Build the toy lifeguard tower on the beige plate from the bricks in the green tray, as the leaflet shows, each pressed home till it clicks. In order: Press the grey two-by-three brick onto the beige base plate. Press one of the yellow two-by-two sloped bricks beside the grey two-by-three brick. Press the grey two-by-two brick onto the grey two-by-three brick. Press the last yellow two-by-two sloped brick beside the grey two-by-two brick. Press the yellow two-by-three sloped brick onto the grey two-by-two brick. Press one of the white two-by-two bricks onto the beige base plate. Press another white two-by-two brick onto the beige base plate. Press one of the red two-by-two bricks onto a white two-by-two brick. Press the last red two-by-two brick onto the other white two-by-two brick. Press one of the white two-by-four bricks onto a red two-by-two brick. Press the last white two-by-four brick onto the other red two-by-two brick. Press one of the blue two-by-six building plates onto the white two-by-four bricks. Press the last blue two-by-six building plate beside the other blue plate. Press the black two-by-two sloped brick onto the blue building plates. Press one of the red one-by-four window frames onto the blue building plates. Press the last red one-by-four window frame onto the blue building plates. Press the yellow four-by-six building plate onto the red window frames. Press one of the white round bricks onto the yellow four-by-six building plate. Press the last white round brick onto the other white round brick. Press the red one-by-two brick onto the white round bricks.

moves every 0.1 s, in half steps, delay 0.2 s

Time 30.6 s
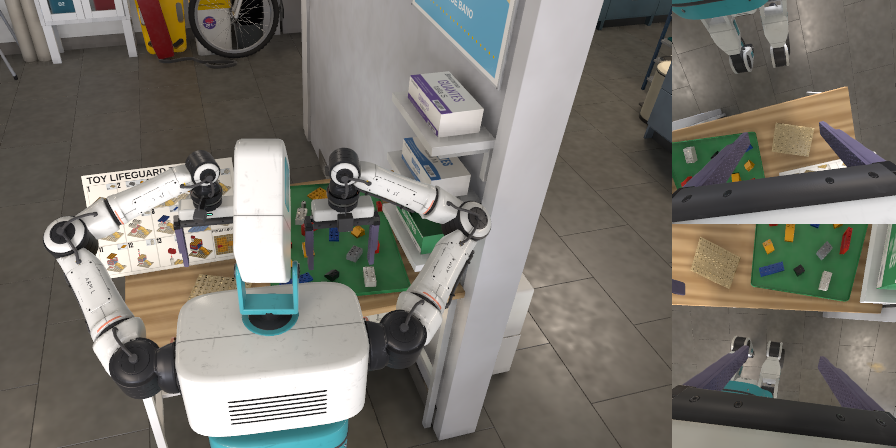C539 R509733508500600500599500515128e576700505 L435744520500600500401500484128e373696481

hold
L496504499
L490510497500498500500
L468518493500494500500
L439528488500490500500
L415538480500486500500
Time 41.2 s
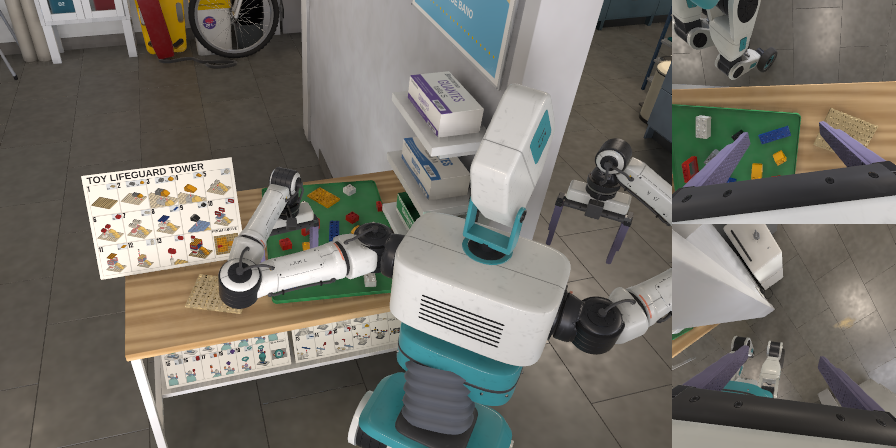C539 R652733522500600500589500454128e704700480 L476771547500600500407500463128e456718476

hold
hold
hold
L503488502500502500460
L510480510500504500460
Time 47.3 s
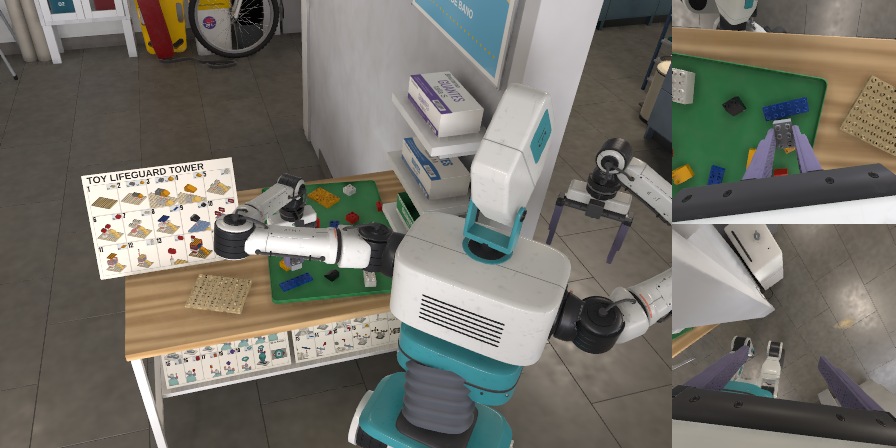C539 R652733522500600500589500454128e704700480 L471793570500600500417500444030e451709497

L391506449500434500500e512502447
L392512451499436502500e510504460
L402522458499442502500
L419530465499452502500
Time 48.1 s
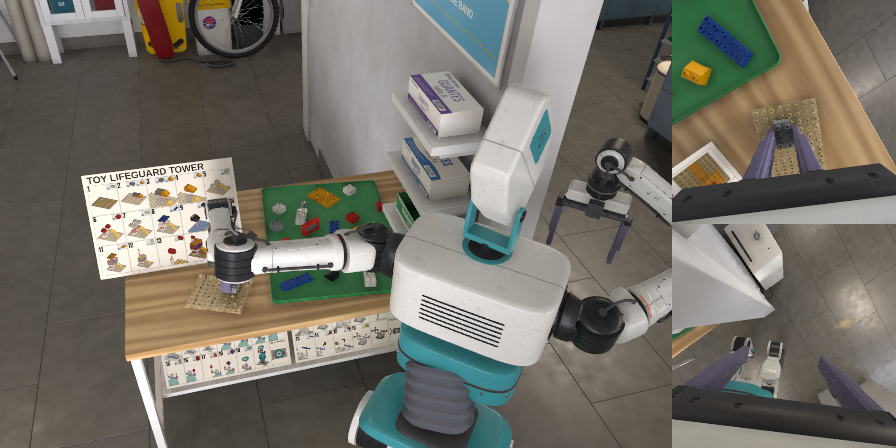C539 R652733522500600500589500454128e704700480 L432799552500600500484500401030e454709484

L502500501500500500500
hold
L500500500
hold
hold
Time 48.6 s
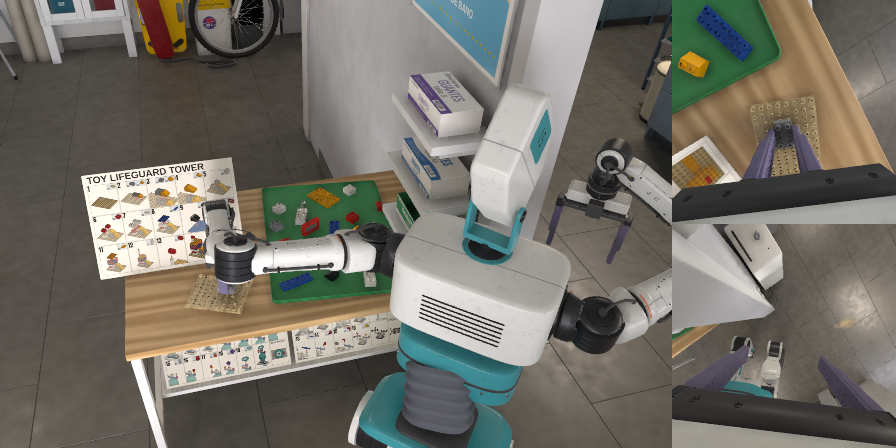C539 R652733522500600500589500454128e704700480 L431799552500600500485500401030e454709484

hold
L502502497
L504504495500498500500
L501508496
L500510497
L500510500
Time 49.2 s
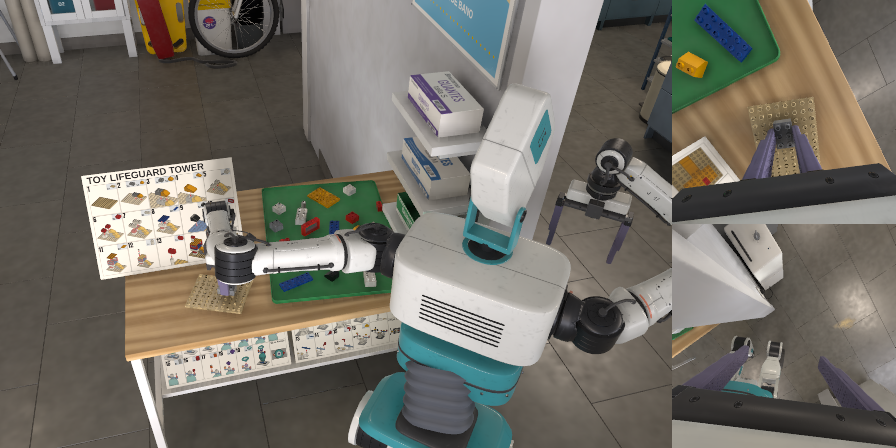C539 R652733522500600500589500454128e704700480 L431800551500600500486500401030e454709483

hold
L500504500
hold
L498504499
L497504500
L499504502
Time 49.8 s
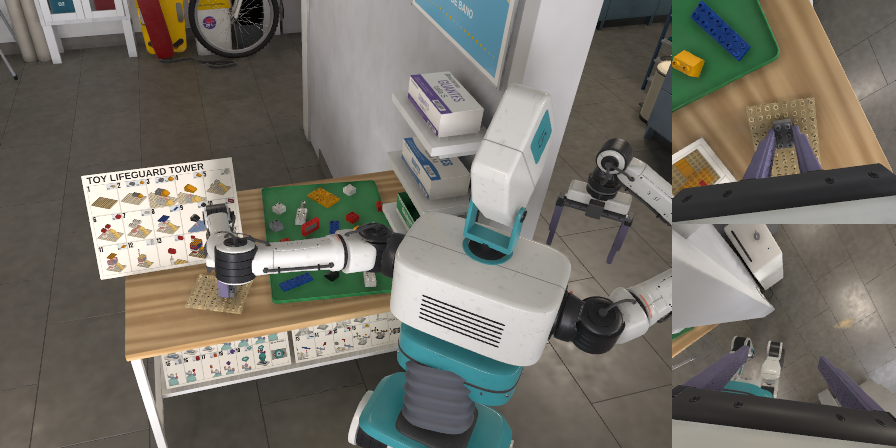C539 R652733522500600500589500454128e704700480 L431802551500600500486500401030e454710484

hold
L502506501
L500508500
L500518500
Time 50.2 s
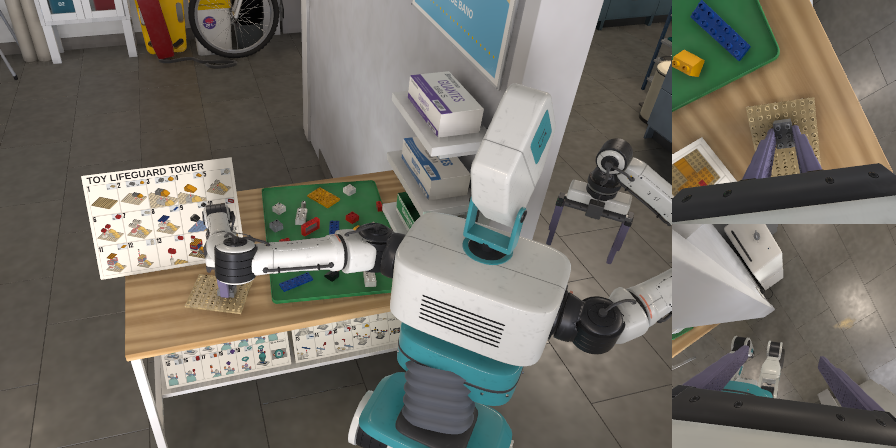C539 R652733522500600500589500454128e704700480 L431802551500600500486500401030e454710484

L500526500
L500530500e496518505
L500534500
hold
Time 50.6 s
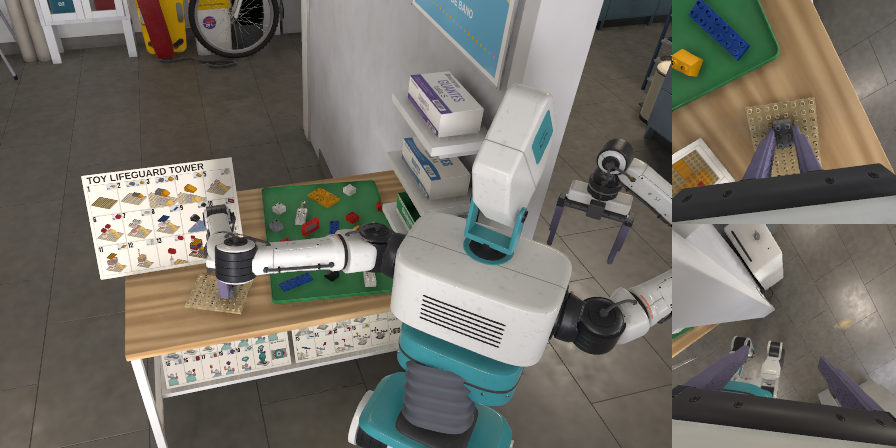C539 R652733521500600500589501454128e704700480 L431802551500600500486500401030e454711484

L500532500
L500520500
L500508500
L500504500
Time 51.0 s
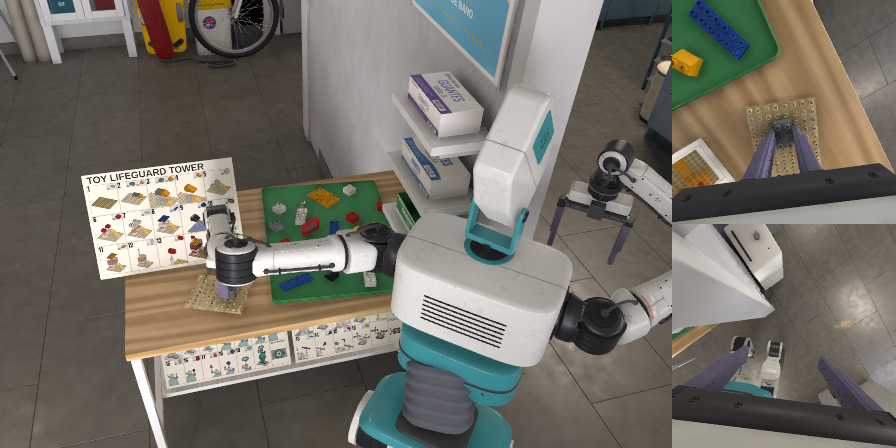C539 R652733521500600500589500454128e704700480 L431802551500600500486500401030e454711484

hold
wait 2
L500500500
hold
hold
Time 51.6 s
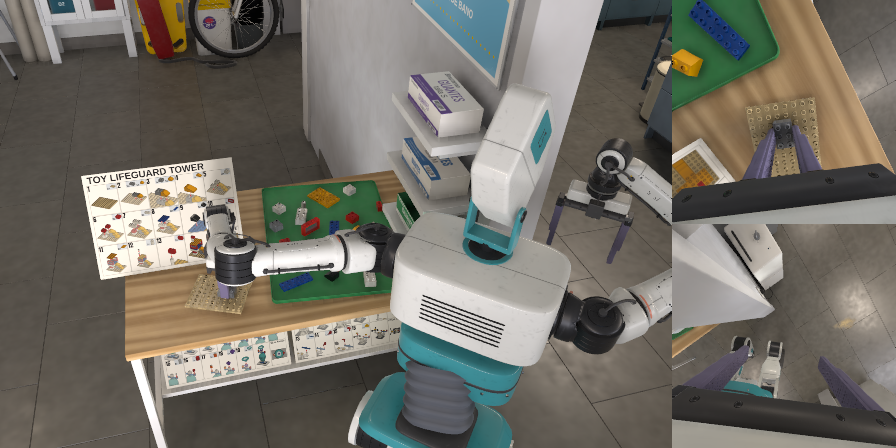C539 R652733522500600500589500454128e704700480 L431802551500600500486500401030e454710484

hold
L500502500500500500515
L500502500500500500510
hold
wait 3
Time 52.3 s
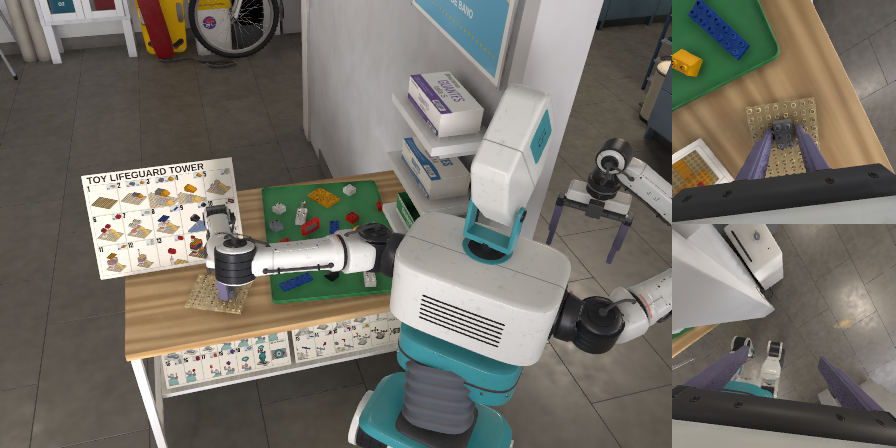C539 R652733522500600500589500454128e704700480 L431803551500600500486500401045e454710484

hold
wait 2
L500492500
L500484500
L502466501
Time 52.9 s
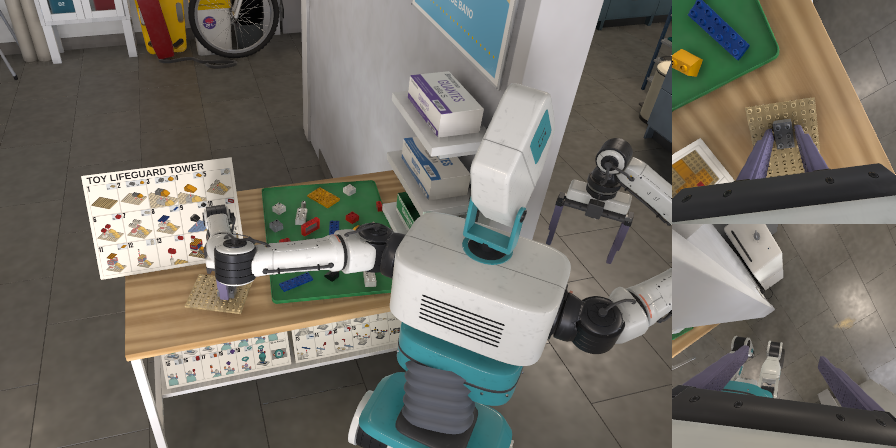C539 R652733522500600500589500454128e704700480 L431802551500600500486500401040e454710483

L505454504500502500500
L516462509500508500500
L532478521500514500503
L553490539498524499500e492502524
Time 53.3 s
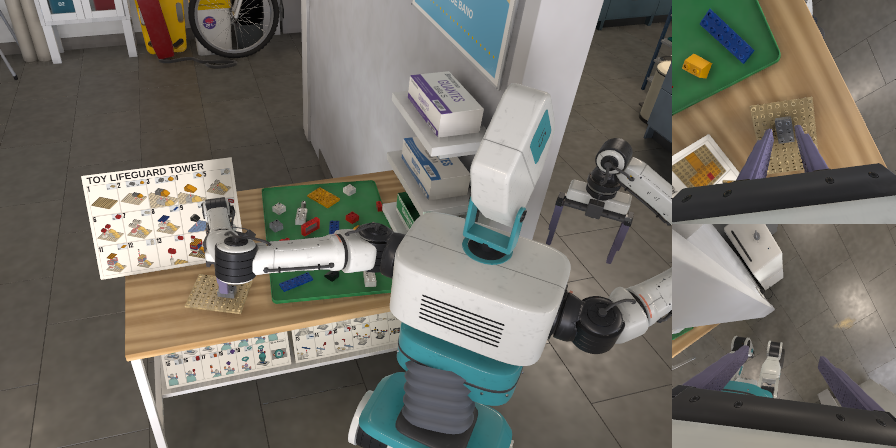C539 R652733522500600500589500454128e704700480 L432795552500600500485500401040e455707483

L572498553498534499500e488508536
L584502562500540500500e487506548
L587500564500540500500e487506555
L590500564500540500500e488506563
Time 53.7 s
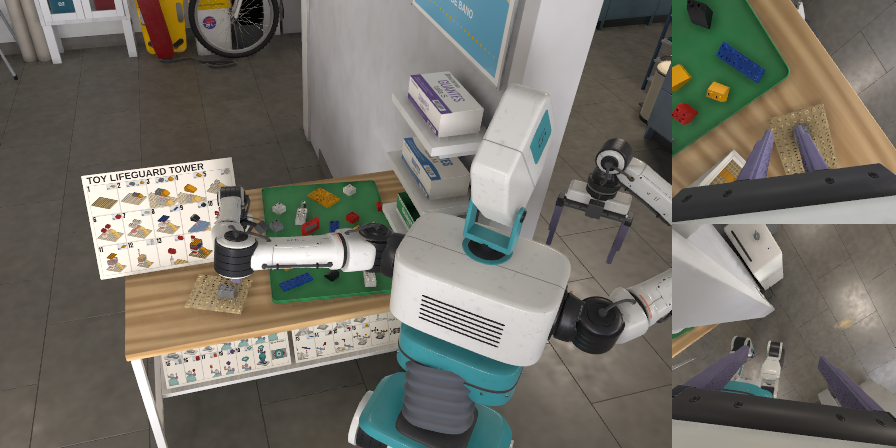C539 R652733522500600500589500454128e704700480 L445793561500600500464500407040e453707490

L587504564501540498500e490508567
L577512557501536498500e493514567
L564518545500528500500e496514559
L540514527500516500500
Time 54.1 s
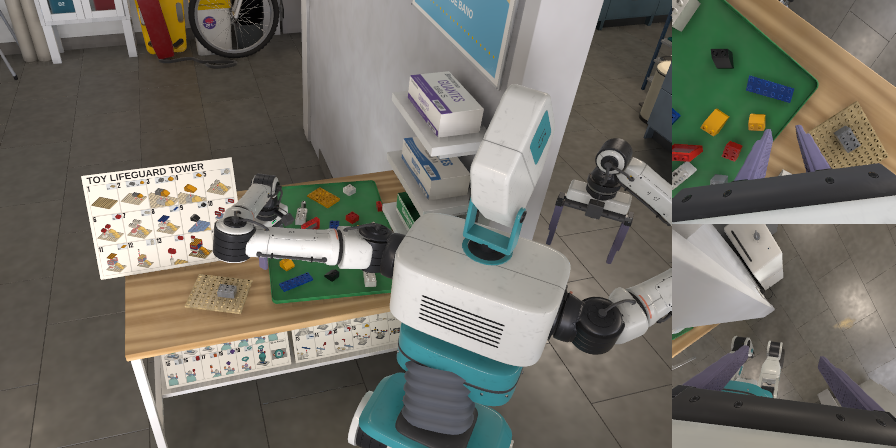C539 R652733522500600500589500454128e704700480 L464793575500600500438500422043e451709505

L518506513501508498500
L505500506
hold
L500500500
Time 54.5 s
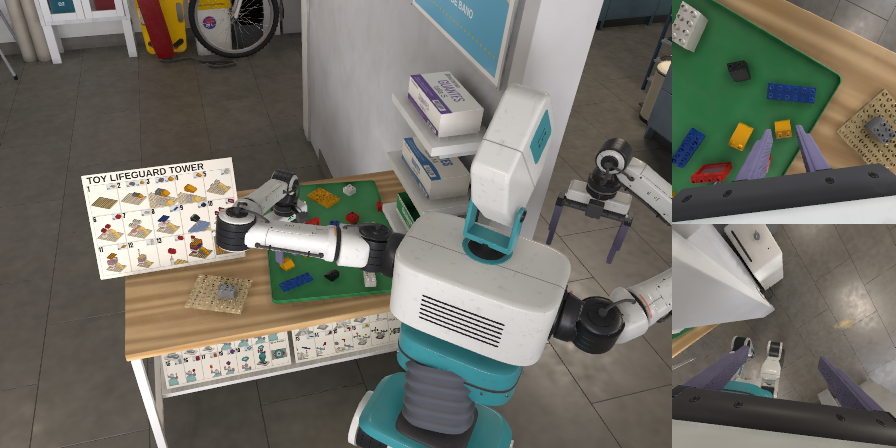C539 R652733522500600500589500454128e704700480 L472796580500600500429500430043e450710510

hold
hold
hold
hold
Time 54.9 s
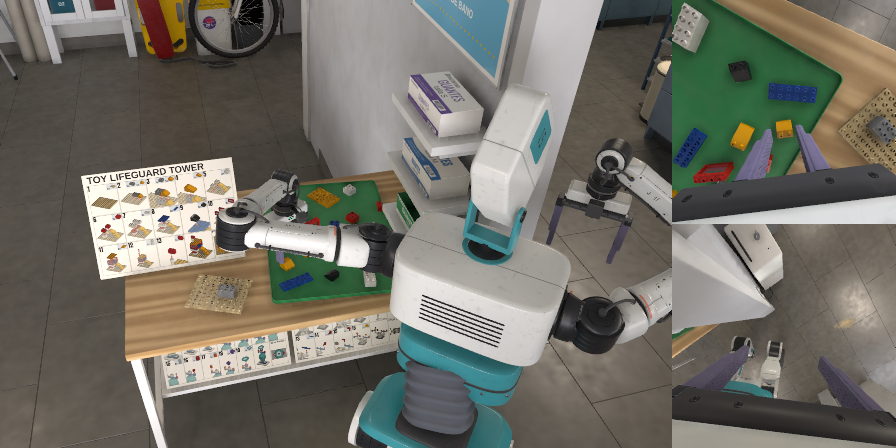C539 R652733522500600500589500454128e704700480 L472796580500600500429500429043e450710510

L500520500
L501538498
L500536497
L498524499
L500512500
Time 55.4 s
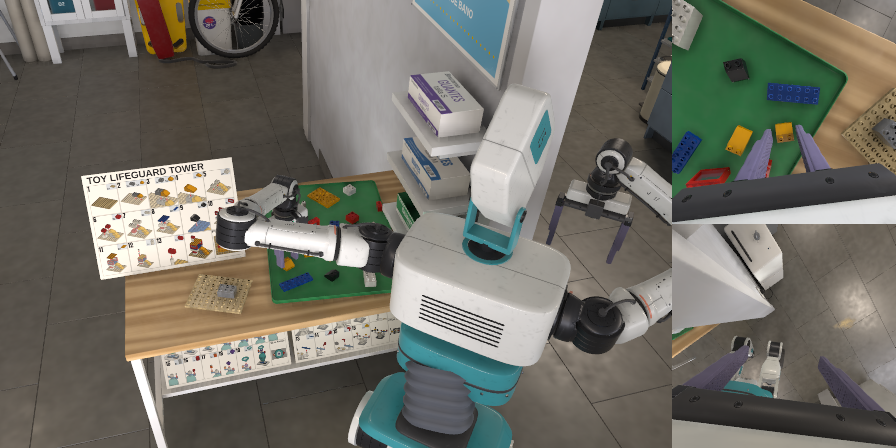C539 R652733522500600500589500454128e704700480 L472802580500600500429500429043e451711512

hold
L500500500
L500500500500500500460
L500500500500500500460
L500500500500500500460
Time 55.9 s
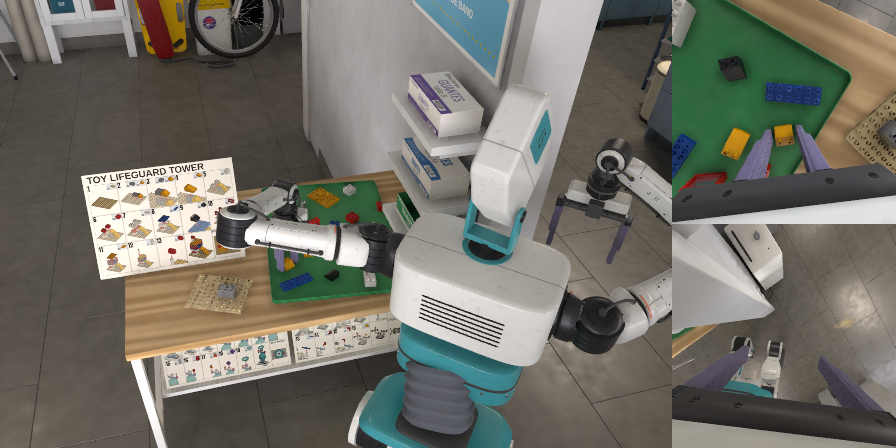C539 R652733522500600500589500454128e704700480 L472803580500600500429500429043e451711512

L500500500500500500469
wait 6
L500492500
L497480498500498500500
L488462486500492500500
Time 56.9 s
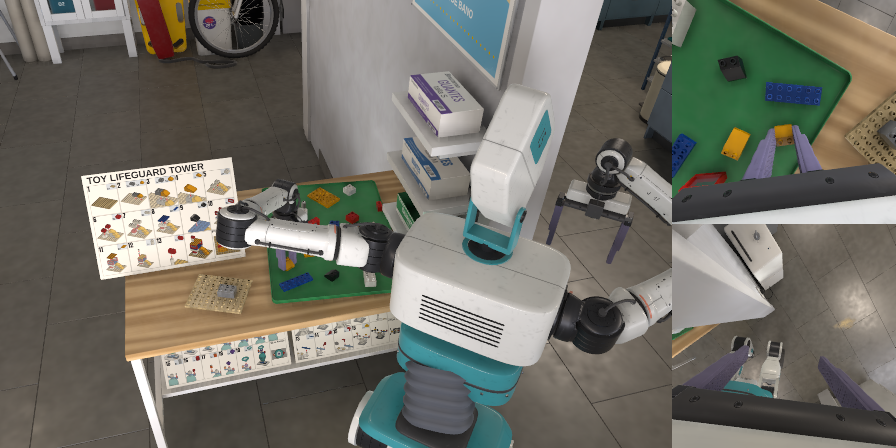C539 R652733522500600500589500454128e704700480 L472803580500600500429500429030e451710512

L473452473500484500500e500492456
L454462451500472500500e503492435
L439480435500460500500e508488419
L427494424498454499500e513486415
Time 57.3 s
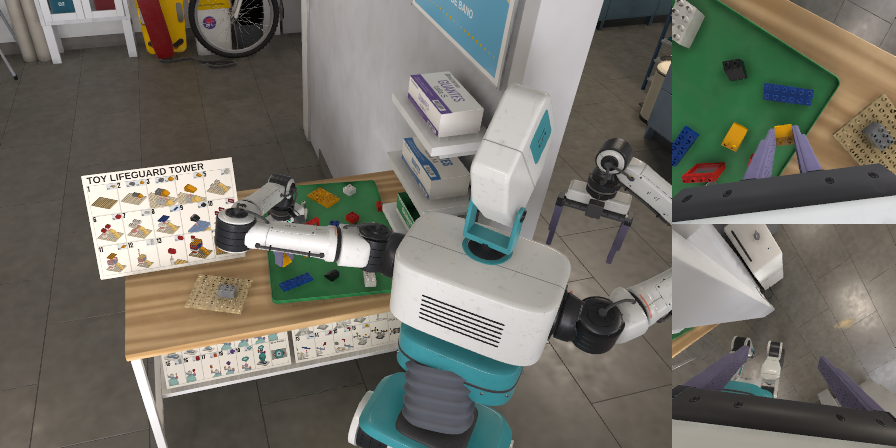C539 R652733522500600500589500454128e704700480 L468795576500600501436500423030e451709502

L425498420498452499500e518488419
L427500424499454502500e520490425
L435502433499460502500
L454506451499470502500
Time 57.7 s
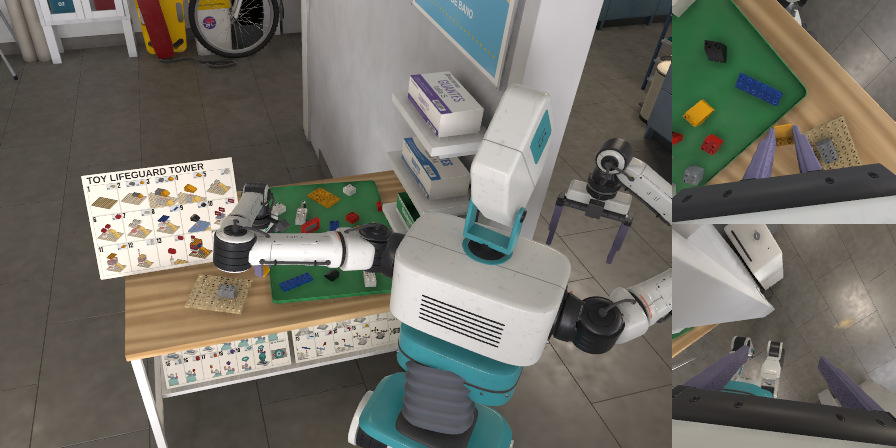C539 R652733522500600500589500454128e704700480 L452793559500600500466501406030e454706484

L473514470500482500500
L485524487500492500500
L495532496
L500526500
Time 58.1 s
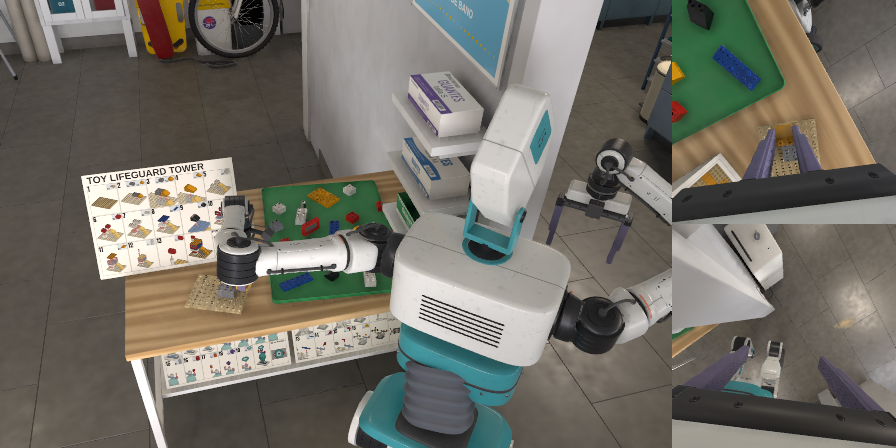C539 R652733522500600500589500454128e704700480 L443795550500600501486501401030e456706479

L502516501
hold
hold
hold
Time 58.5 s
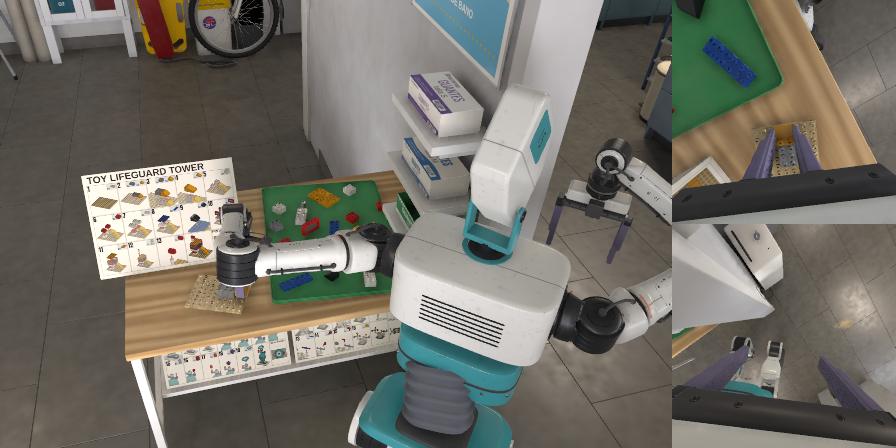C539 R652733522500600500589500454128e704700480 L443800549500600500486500401030e456707480

L500500500
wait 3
L499502502
L497504500
L494504501
L494504501
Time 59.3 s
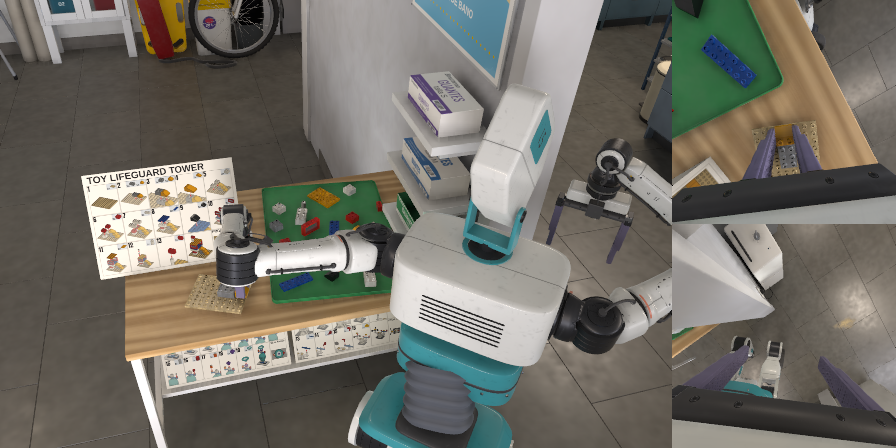C539 R652733522500600500589500454128e704700480 L442801549500600500486500401030e456707480

L497504500
L500504500
hold
L501502498
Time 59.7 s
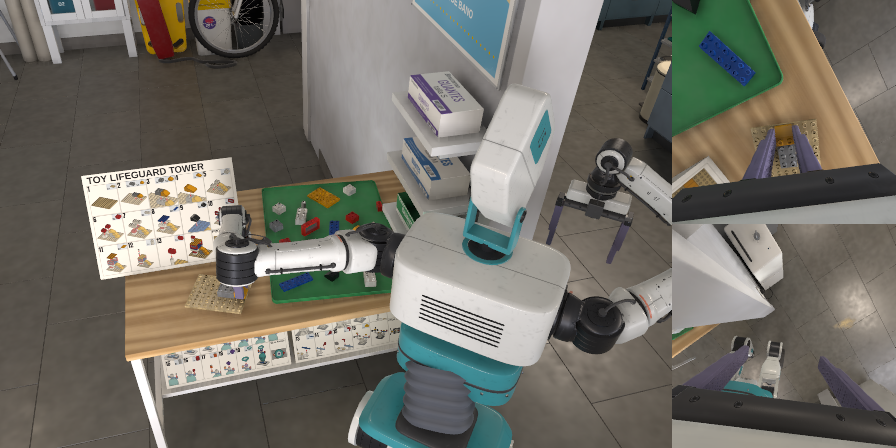C539 R652733522500600500589500454128e704700480 L442801550500600500486500401030e455707480

L500502500
L499502502
hold
L500506500e500508497
L500516500e498512499
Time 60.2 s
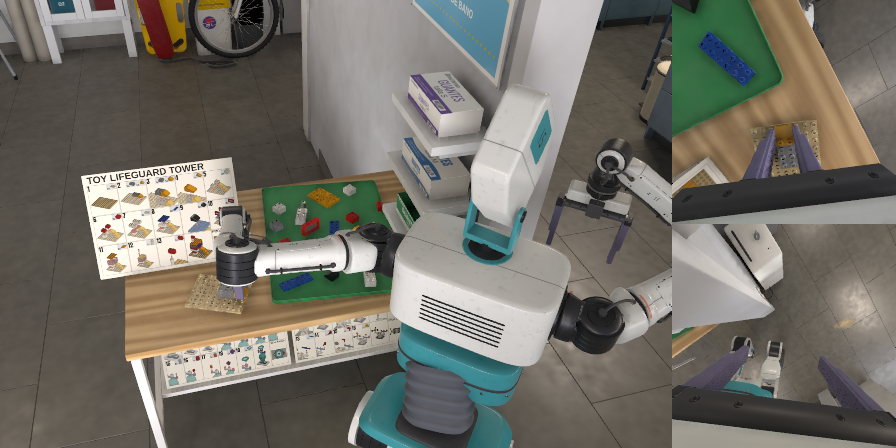C539 R652733522500600500589500454128e704700480 L442802550500600500486500401030e455708481

L501524498
L501524498
hold
L501512498
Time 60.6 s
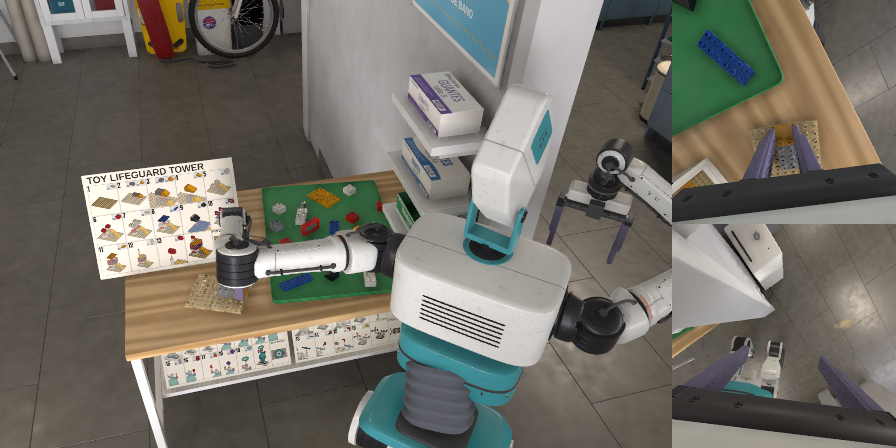C539 R652733521500600500589500454128e704700480 L442803550500600501486500401030e455709481

L501502498
L501500498
hold
hold
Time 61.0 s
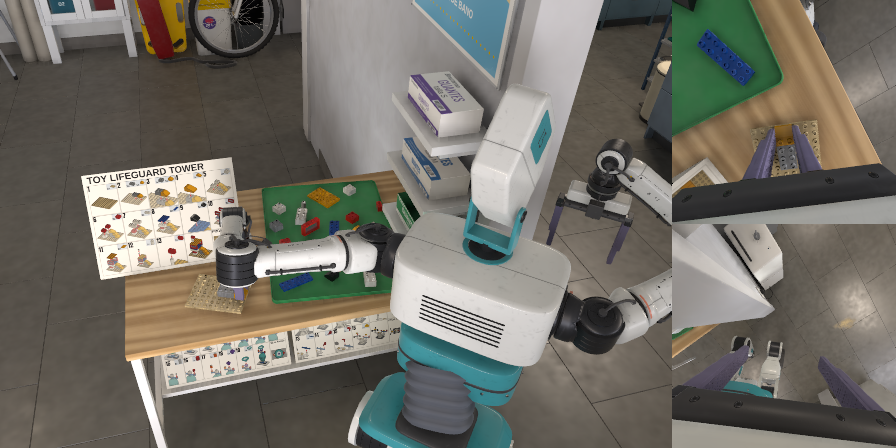C539 R652733522500600500589500454128e704700480 L442803550500600500486500401030e455708480

hold
L500500500498500499514
L500500500498500499509
L500500500500500500500
hold
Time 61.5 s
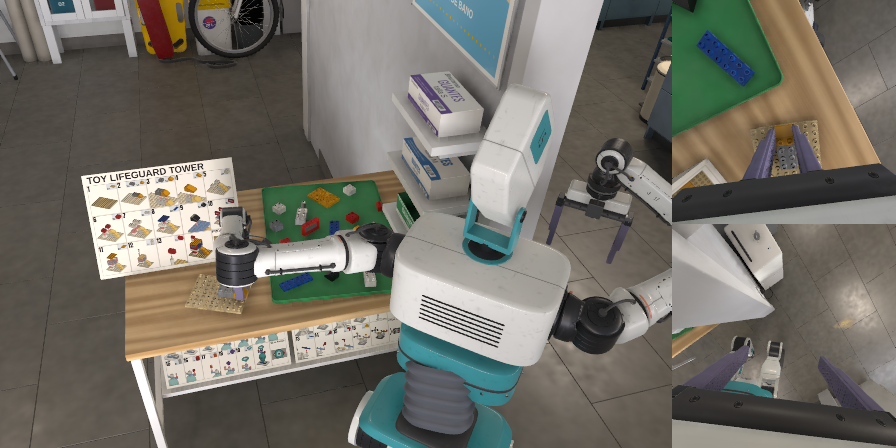C539 R652733522500600500589500454128e704700480 L442802550500600500486500401030e455708481

hold
hold
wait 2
L500492500
L499482502
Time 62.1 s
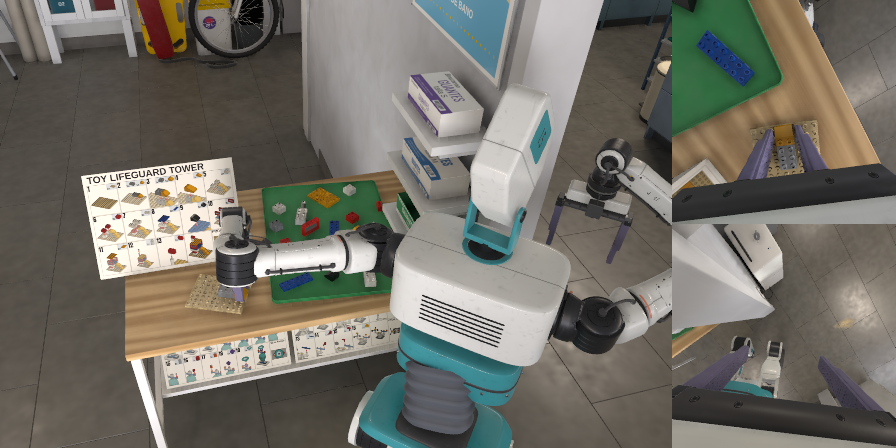C539 R652733522500600500589500454128e704700480 L442802550500600500486500401039e455708481

L500462503
L505448506500498500500e505488494
L516456522500492500500
L528474546500484500500
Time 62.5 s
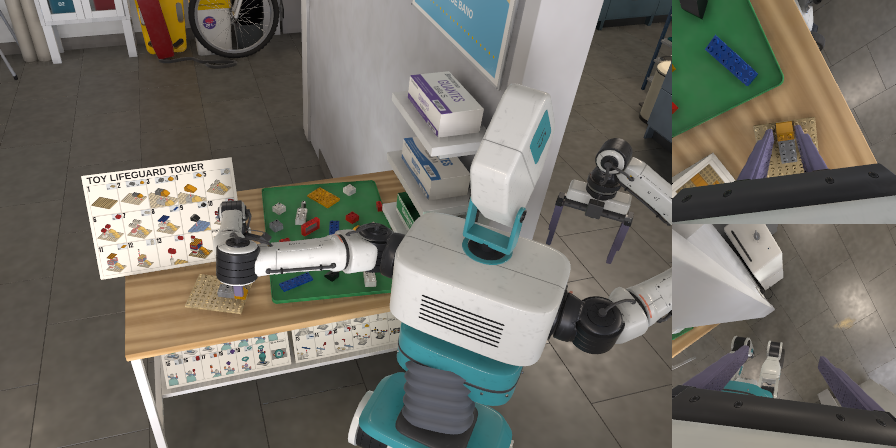C539 R652733522500600500589500454128e704700480 L442795550500600500486500401039e456706479

L541488570498476499500
L549496588500470500500e478506581
L548500600500468500500e480514592
L542502605500468500500e485516601
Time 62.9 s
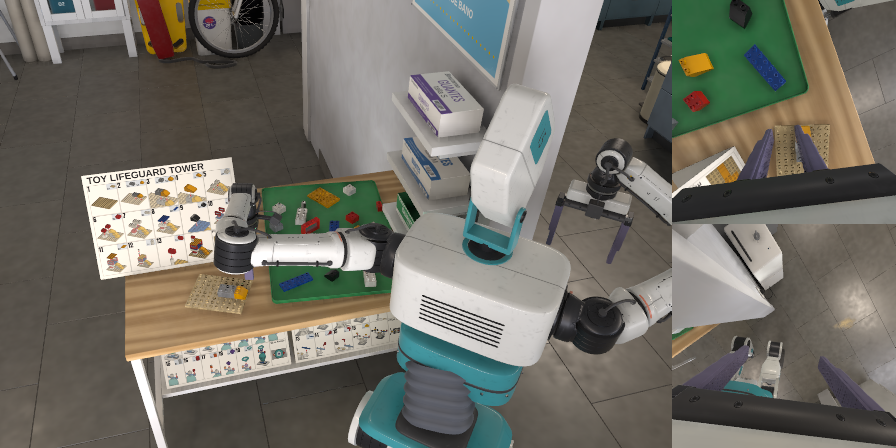C539 R652733522500600500589500454128e704700480 L451791564500600500503500400039e453705492

L538502607500466500500e493518604
L531500610502466501500e500526604
L523500611502468501500
L517500612502468501500
